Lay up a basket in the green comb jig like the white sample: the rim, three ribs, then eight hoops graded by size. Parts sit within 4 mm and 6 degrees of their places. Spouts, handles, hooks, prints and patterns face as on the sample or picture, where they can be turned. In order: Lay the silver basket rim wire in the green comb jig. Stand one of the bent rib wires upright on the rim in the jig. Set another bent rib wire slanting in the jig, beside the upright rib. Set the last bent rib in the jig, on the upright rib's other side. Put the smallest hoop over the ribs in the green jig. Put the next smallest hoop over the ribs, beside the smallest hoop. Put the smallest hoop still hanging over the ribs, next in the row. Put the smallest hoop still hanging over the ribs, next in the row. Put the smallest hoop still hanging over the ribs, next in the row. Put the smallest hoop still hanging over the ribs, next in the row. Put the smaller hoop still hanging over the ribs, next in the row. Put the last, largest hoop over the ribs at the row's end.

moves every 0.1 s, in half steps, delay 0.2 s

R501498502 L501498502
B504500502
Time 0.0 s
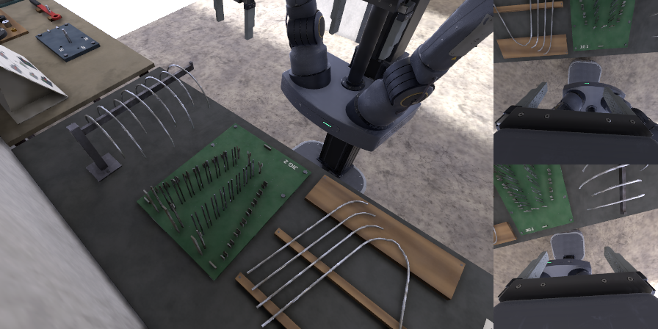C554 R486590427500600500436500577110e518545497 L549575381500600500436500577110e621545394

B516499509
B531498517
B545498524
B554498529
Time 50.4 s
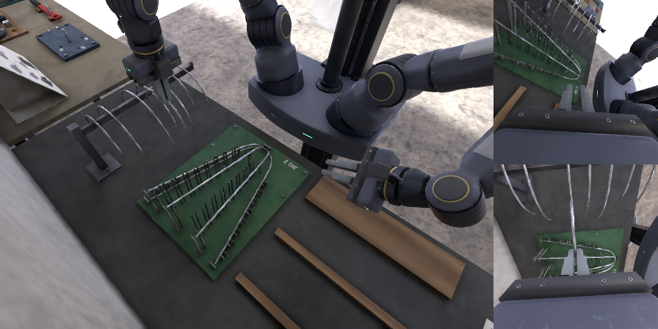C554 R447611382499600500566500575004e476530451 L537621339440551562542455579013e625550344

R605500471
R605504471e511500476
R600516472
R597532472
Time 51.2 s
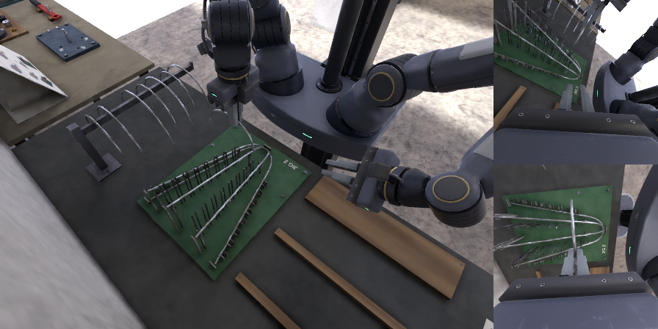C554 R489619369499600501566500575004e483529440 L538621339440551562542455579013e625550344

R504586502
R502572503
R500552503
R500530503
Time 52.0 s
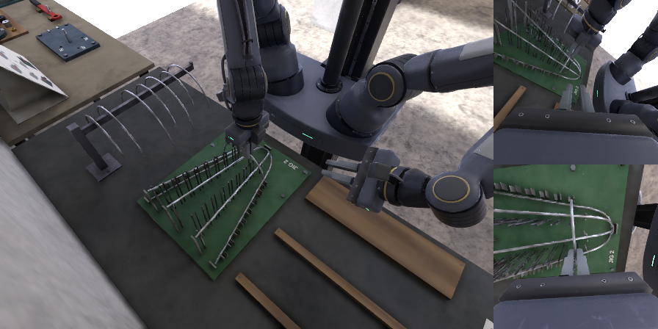C554 R494647367500600500567500575004e483535424 L537621339440551562542455579013e625550344

hold
hold
R497498502
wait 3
R500508503
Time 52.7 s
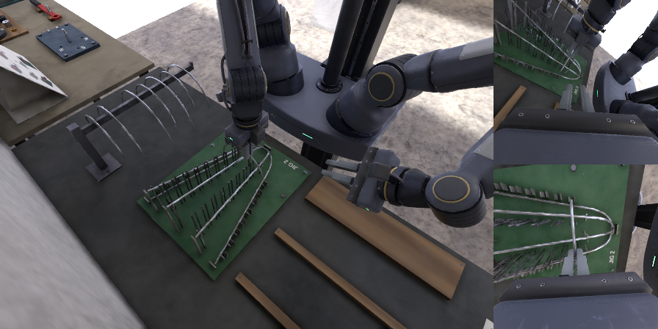C554 R494647367500600500567500575004e483535424 L537621339440551562542455579013e625550344

R501518502499498498500
R501524502
R500524503
R500522503e493510485
R500518503e493510488
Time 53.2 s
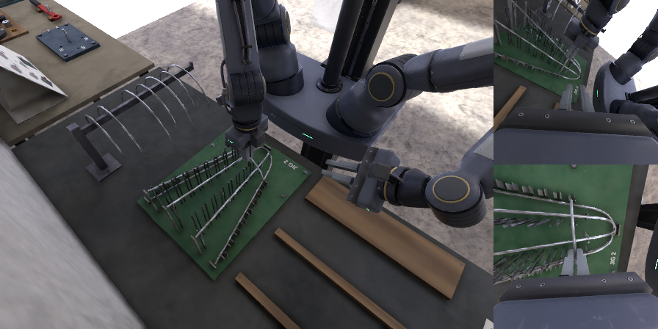C554 R494650367501600500566500575004e482536422 L537621339440551562542455579013e625550344

R501510504
hold
hold
hold
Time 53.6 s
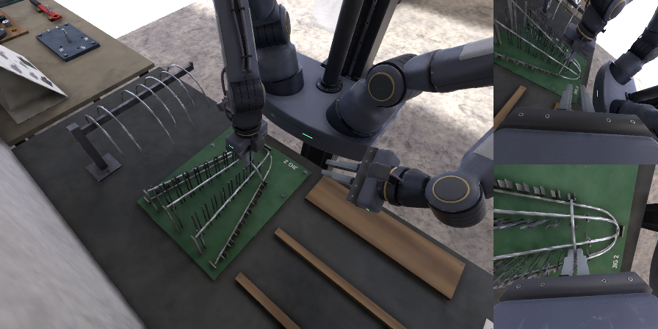C554 R494654367501600500566500575004e482538420 L537621339440551562542455579013e625550344

R500498503500500500511
hold
hold
hold
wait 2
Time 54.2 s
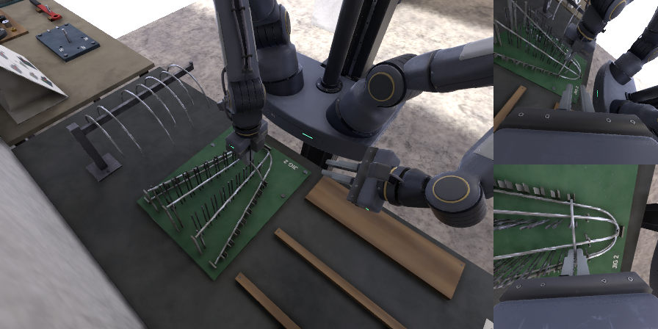C554 R494654367500600500566500575004e482538420 L537621339440551562542455579013e625550344

R500488503
R498470504
R491448512
R478432527
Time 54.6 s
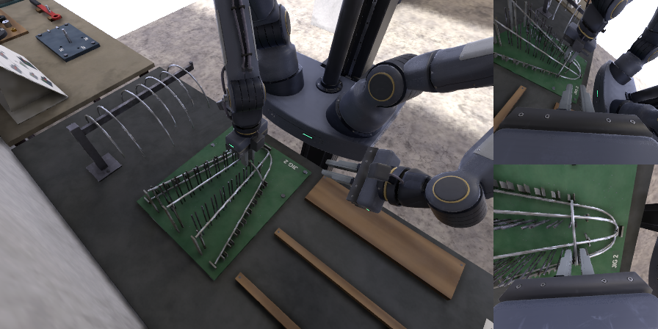C554 R494653367500600500566500575015e482538420 L537621339440551562542455579013e625550344

R461434548
R445448566
R435464576
R432470579
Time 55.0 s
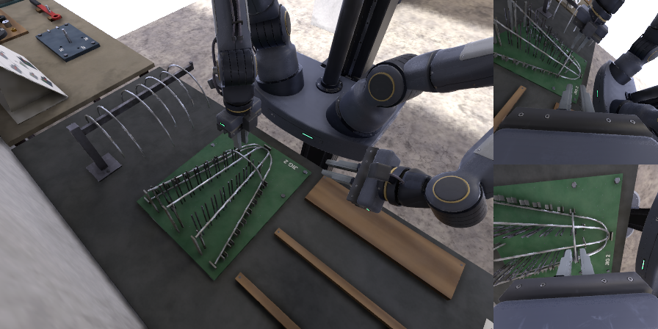C554 R488640374500600499566500575015e481532433 L538621339440551562543455579013e625550344

R433470580
R432470582
R432470579
R434472577
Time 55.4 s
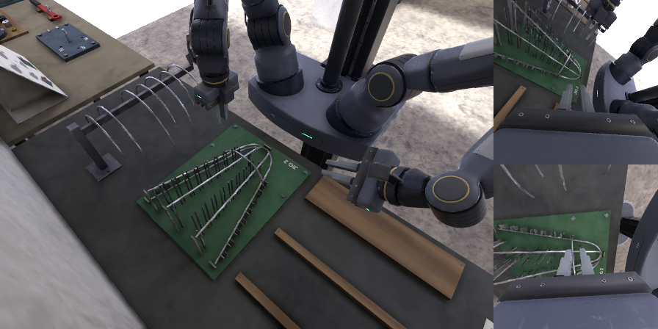C554 R474633391501600499566500575015e479528452 L537621339440551562543455579013e625550344

R432472579501500502500
R433472580
R433470580
R433470580
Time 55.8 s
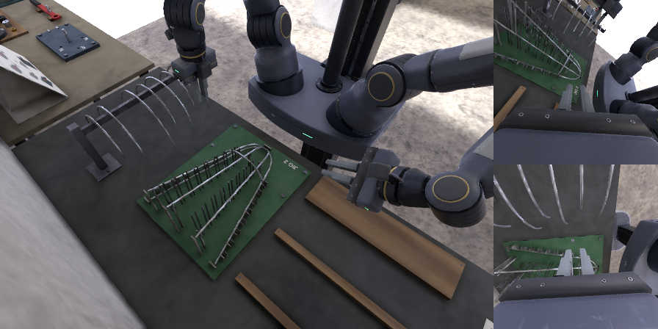C554 R461628405500600499566500575015e483527468 L537621339440551562542455579013e625550344

R434472577
R435476576
R443490567
R457514552
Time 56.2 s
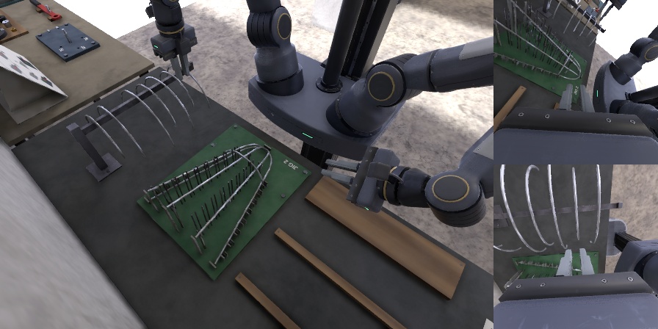C554 R445621424500600499566500575015e488527478 L537621339440551562542455579013e625550344

R475528533
R491530515
R499520506
R501510502
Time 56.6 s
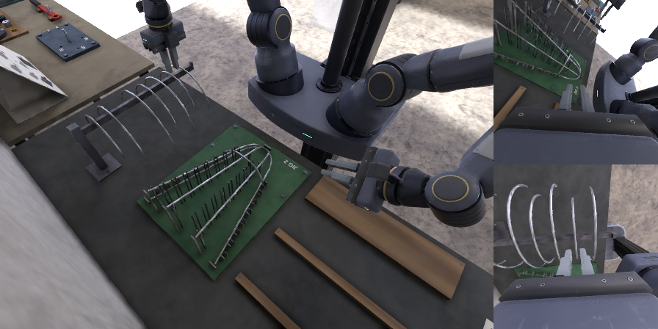C554 R437624433500600500566500575015e488527479 L537621339440551562542455579013e625550344

hold
hold
hold
hold
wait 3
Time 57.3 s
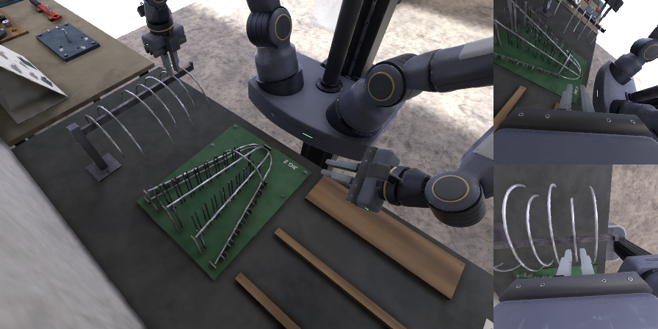C554 R437626433500600500566500575015e487527477 L537621339440551562542455579013e625550344

R501512502
R503526500
R501532502
R501526502
R501514502
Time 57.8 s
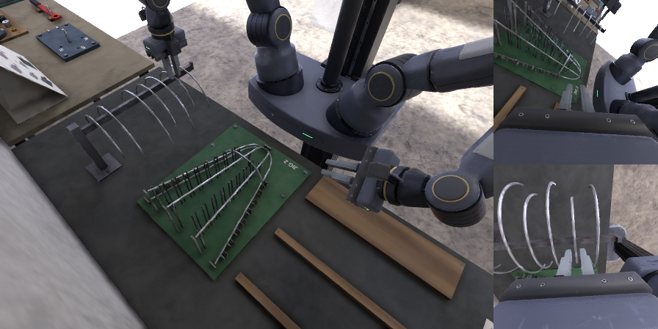C554 R437630433500600500566500575015e486527476 L537621339440551562542455579013e625550344

hold
hold
hold
R500500503500500500485
hold
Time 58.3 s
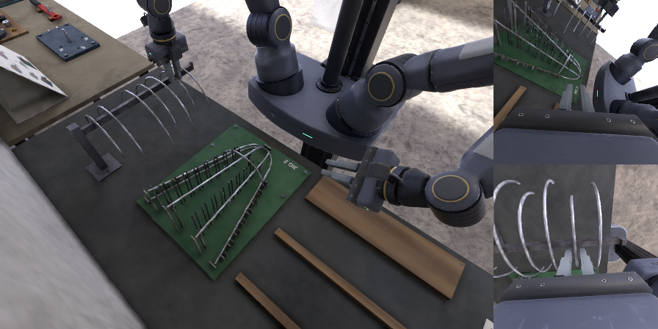C554 R437633433500600500566500575015e484527475 L537621339440551562542455579013e625550344

hold
R501498502
hold
hold
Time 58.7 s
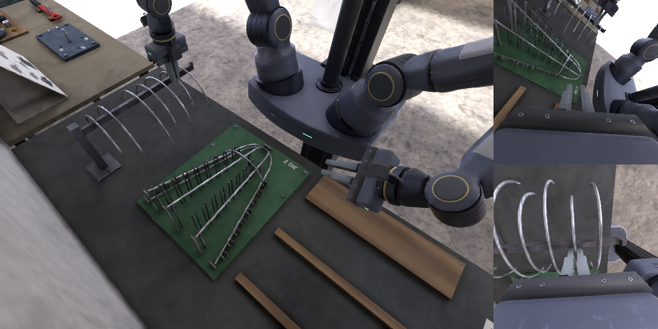C554 R437633433500600500566500575005e484527474 L537621339440551562542455579013e625550344

R503488500
R504468499
R512446493
R525426480
R540422466
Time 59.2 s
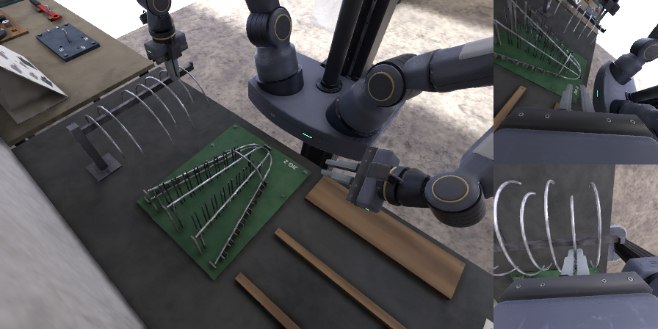C554 R437630433500600500566500575004e485527476 L537621339440551562542455579013e625550344

R550424450
R557440437
R560462427
R563480418
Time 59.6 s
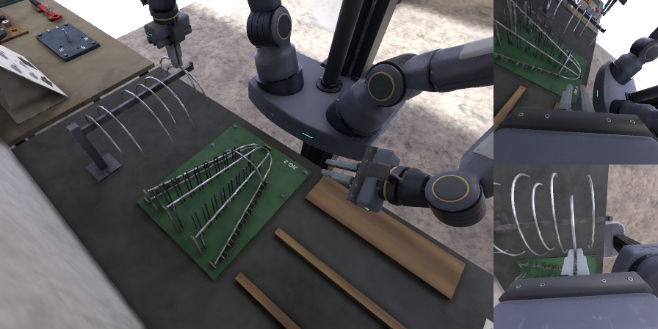C554 R445615425500600500566500575004e491527482 L537621339440551562542455579013e625550344

R560494415
R560498415
R562500413
R560500415
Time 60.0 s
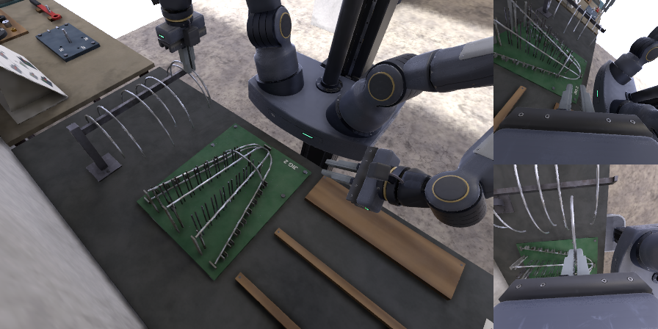C554 R457609408500600500566500575004e487527476 L537621339440551562542455579013e625550344

R560500412
R559500413
R559502413
R559510416
